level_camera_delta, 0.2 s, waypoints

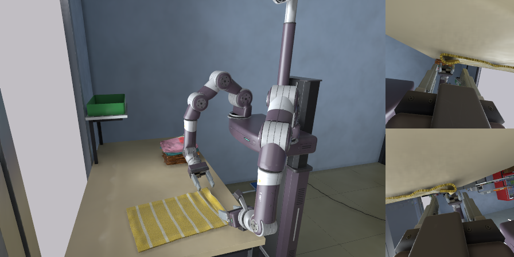R 62 597 985, 36 43 -83, 93 -5 37, 60. L 143 597 792, -35 43 84, -92 2 -39, 58. Base. Camera 639, 0 30 95, 100 0 0

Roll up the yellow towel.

R503517497499499503497 L501517505499501501500 B500501500
